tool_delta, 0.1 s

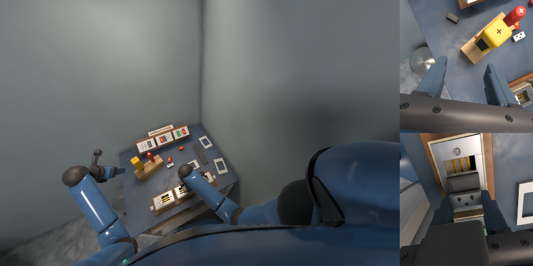R -71 854 267, 0 100 0, -44 0 90, 46. L -440 673 295, 6 87 49, 99 0 -11, 58. Base. Camera 932, 0 78 63, 100 0 0

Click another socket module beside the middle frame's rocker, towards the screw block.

R500500502500500500491 L500500500 B500500500
